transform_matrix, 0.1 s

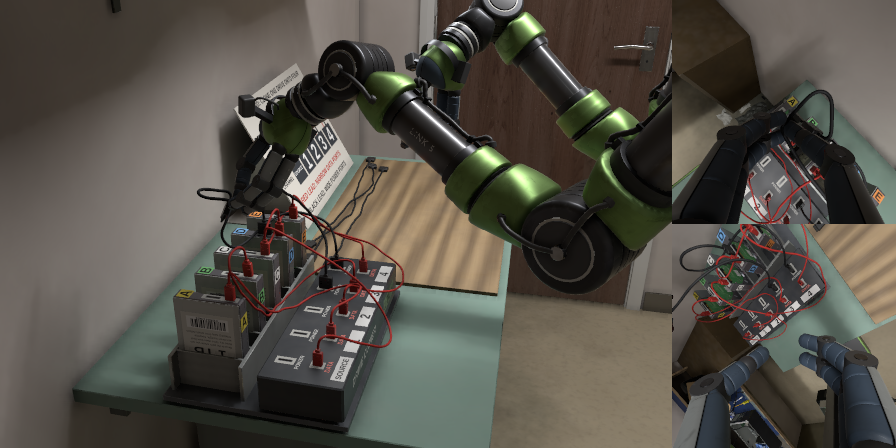R 479 -219 321, 24 30 -92, -53 -76 -38, 32, tips 0 -25 145, 12 24 146, -12 24 147. L 682 8 297, 46 38 -80, 70 -71 6, 0, tips 0 7 146, 12 -6 147, -12 -4 147. Base. Camera 310 856 690, 25 -87 -43, -96 -27 -2
right matrix: 0.812 -0.531 0.243 0.479 -0.584 -0.755 0.298 -0.219 0.025 -0.383 -0.923 0.321; gripper: 0.032; thumb: 0.000 -0.025 0.145; index: 0.012 0.024 0.146; middle: -0.012 0.024 0.147
left matrix: 0.550 0.697 0.461 0.682 0.585 -0.715 0.383 0.008 0.596 0.059 -0.801 0.297; gripper: 0.000; thumb: 0.000 0.007 0.146; index: 0.012 -0.006 0.147; middle: -0.012 -0.004 0.147
base: 0.000 0.000 0.000

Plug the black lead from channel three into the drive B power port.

right matrix: 0.796 -0.599 0.088 0.535 -0.577 -0.706 0.411 -0.203 -0.184 -0.378 -0.907 0.319; middle: -0.012 0.024 0.146
left matrix: 0.569 0.718 0.401 0.687 0.608 -0.695 0.382 0.005 0.553 0.026 -0.833 0.297; thumb: 0.000 -0.004 0.141; index: 0.012 0.004 0.143; middle: -0.012 0.003 0.144
